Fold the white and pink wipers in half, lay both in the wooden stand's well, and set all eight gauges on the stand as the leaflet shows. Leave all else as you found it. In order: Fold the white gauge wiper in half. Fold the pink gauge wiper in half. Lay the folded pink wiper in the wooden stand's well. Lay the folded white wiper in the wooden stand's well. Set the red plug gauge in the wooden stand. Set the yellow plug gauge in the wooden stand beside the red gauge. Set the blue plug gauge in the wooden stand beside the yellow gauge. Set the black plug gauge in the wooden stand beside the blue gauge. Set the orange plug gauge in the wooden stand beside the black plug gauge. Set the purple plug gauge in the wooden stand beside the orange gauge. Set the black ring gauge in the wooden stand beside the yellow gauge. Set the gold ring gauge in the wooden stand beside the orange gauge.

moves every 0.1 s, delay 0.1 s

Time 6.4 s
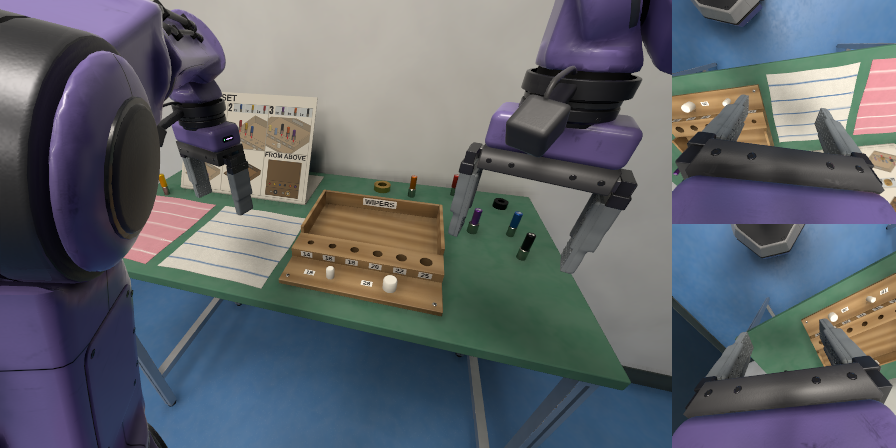C535 R545549310500600500417500555094e576522237 L452564358500600500416500555094e469510276 E533535

hold
R500499500 L500499500
R500496500e500496500 L500496500e500496500
R500491500e500491500 L500491500e500491500
R500485500e500485500 L500485500e500485500
R500479500e501479500 L500480500e500479500
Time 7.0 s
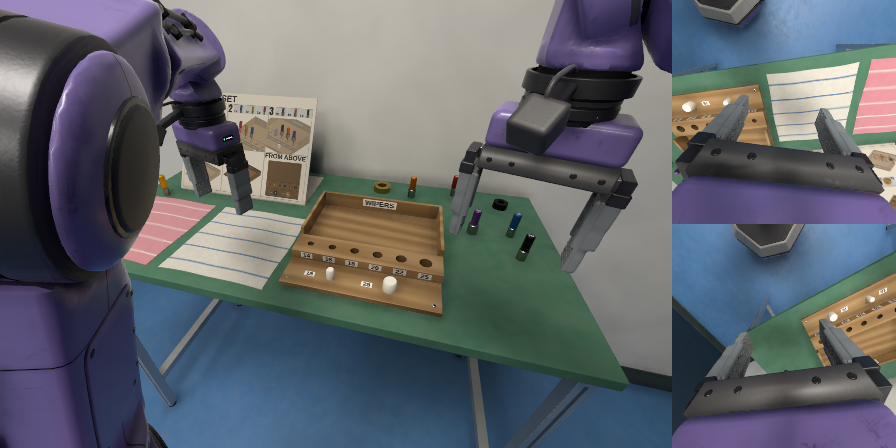C535 R545549310500600500417500555094e576522237 L452564358500600500416500555094e469510276 E533535

R500474500e500474500 L500474500e500474500
R500469500e499471500 L500469500e500471500
R500465500e496469500 L500465499e499470500
R500465499e496469500 L500465499e499470499
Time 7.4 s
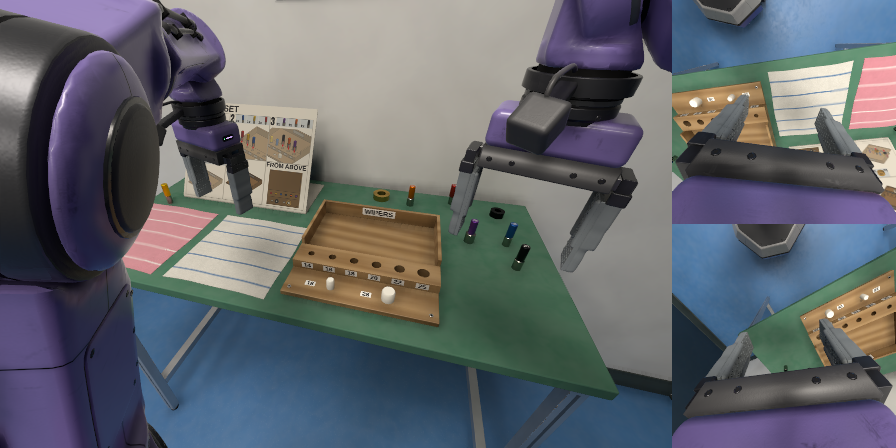C535 R545548310500600500417500555094e575523237 L452563358500600500416500555094e469511276 E533535

R500467499e498470500 L500467500e499471500
R500470499e499471500 L500470500e499471500
R500471500e500471500 L500471500e500471500
R500471500e500471500 L500471500e500471500
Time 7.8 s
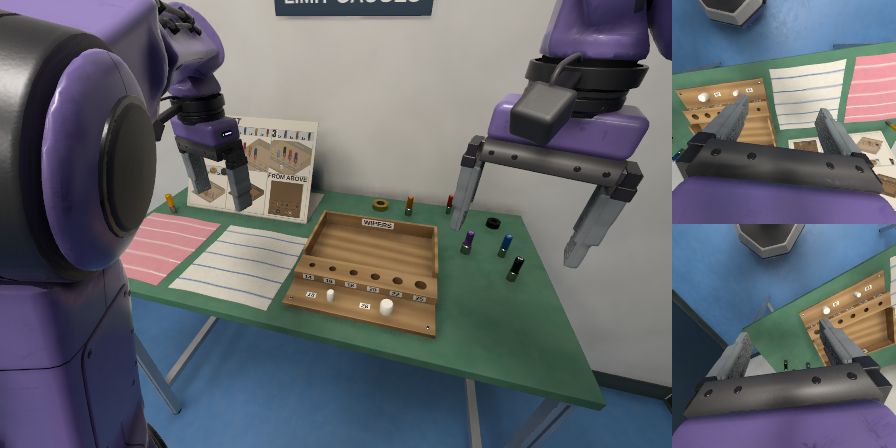C535 R545547310500600500417500555094e575523237 L452562358500600500416500555094e469511276 E533535

R500471500e500471500 L500471500e500471500
R500472500e501471500 L500472500e500471500
R500471500e500471500 L500471500e500471500
R500472500e501471500 L500472500e500471500
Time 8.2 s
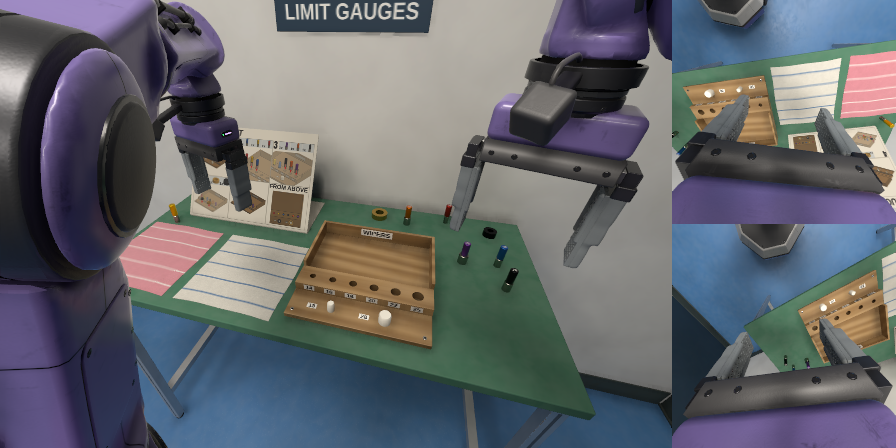C535 R545547310500600500417500555094e574523237 L452562358500600500416500555094e469511276 E533535

R500470500e500471500 L500470500e500471500
R500471500e500471500 L500471499e500471500
R500471500e500471500 L500471499e500471500
R500471500e500471500 L500471499e500471500
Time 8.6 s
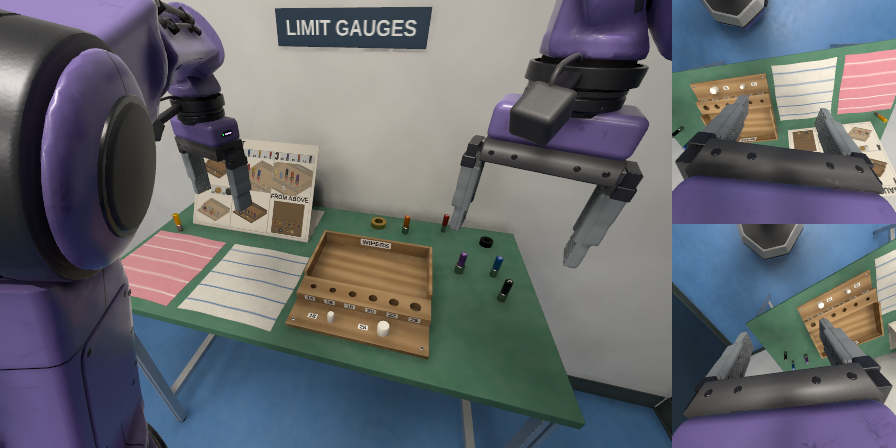C535 R545547310500600500417500555094e574523237 L452562358500600500416500555094e469511276 E533535

R500471500e500471500 L500471500e500471500
R500471500e500471500 L500470500e500471500
R500472500e501471500 L500472500e500471500
R500471500e501471500 L500471500e500471500
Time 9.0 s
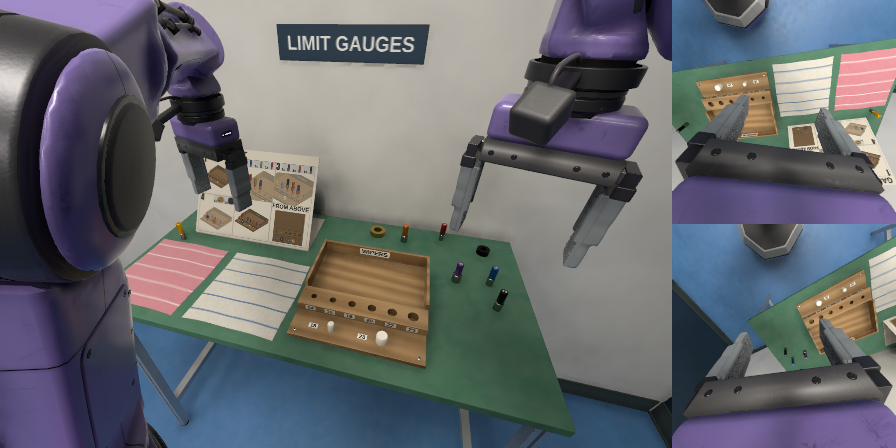C535 R545547310500600500417500555094e574522237 L452562358500600500416500555094e469510276 E533535

R500471500e501471500 L500472500e500471500
R500470500e500470500 L500470500e500471500
R500471500e500470500 L500471500e500471500
R500471500e500470500 L500471500e500471500
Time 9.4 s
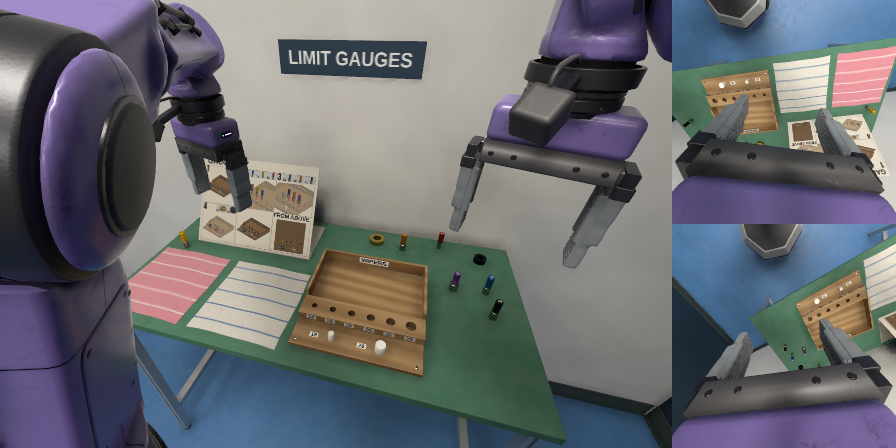C535 R545547310500600500417500555094e575523237 L452562358500600500416500555094e468511276 E533535

R500470499e500471500 L500470500e500471500
R500471499e500471500 L500471500e500471500
R500471499e500471500 L500471500e500471500
R500472500e501471500 L500472499e500471500
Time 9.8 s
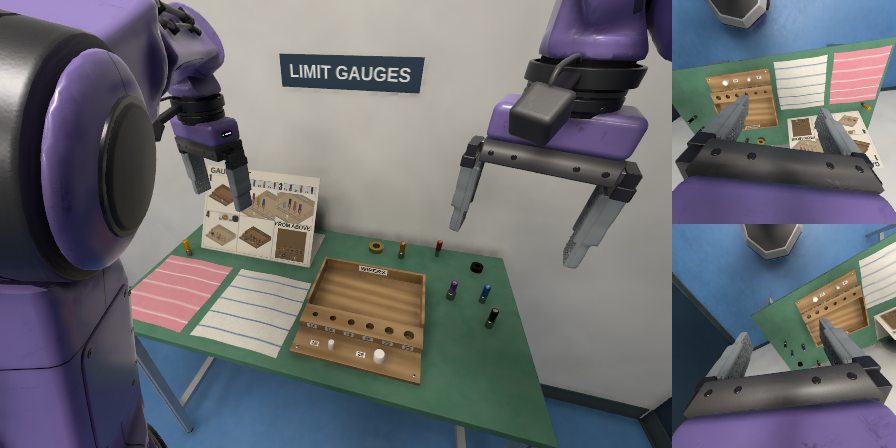C535 R545547310500600500417500555094e574522237 L452562358500600500416500555094e469510276 E533535

R500475500e503472500 L500475499e501471500
R500479500e505474500 L500479500e502473500
R500485500e504480500 L501484500e502480500
R501490500e502488500 L501490500
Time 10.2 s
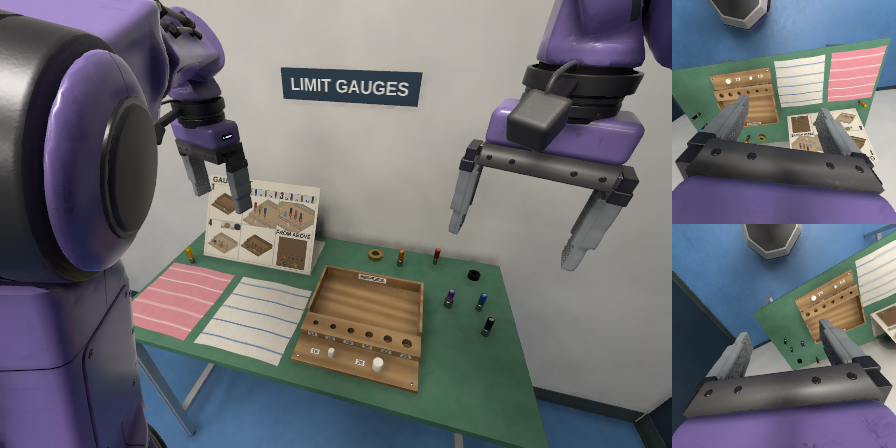C535 R545548310500600500417500555094e575522237 L452563358500600500416500555094e469510276 E533535

hold
L500498500
hold
hold
hold
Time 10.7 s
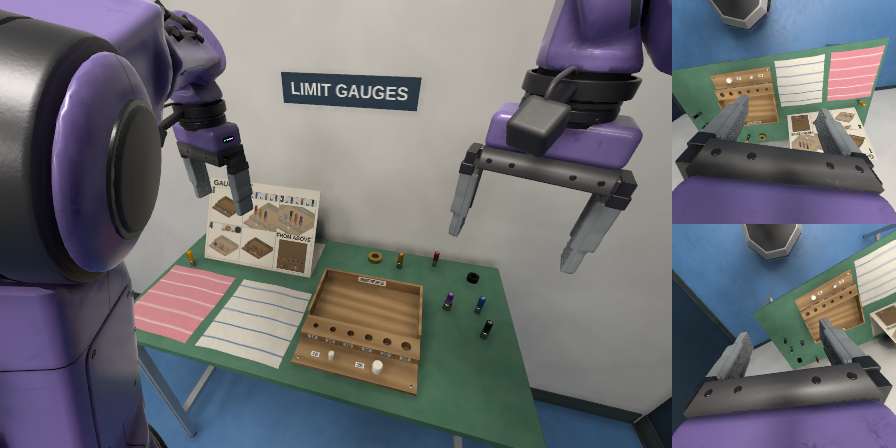C535 R545549310500600500417500555094e576522237 L452564358500600500416500555094e469510276 E533535

B500500504
B500500511
B500500519
B500500526
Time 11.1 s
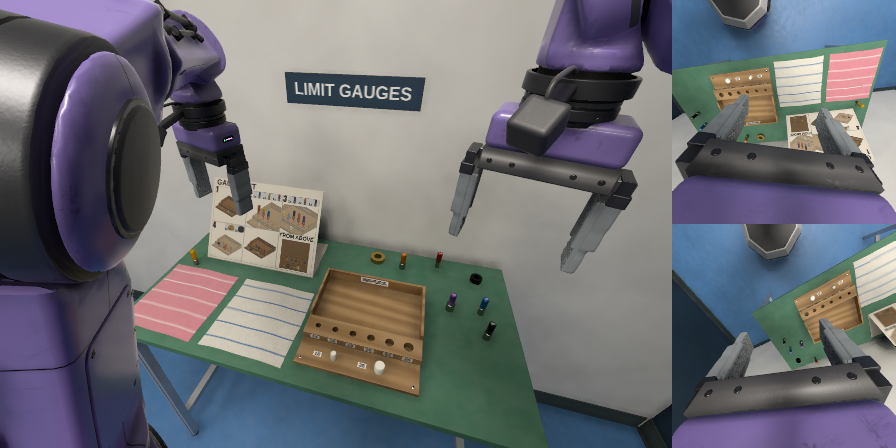C535 R545549310500600500417500555094e575522236 L452564358500600500416500555094e469510276 E533535

R498500500 L498500500 B500500534
R498500500 B500500541
B500500548
B501500554
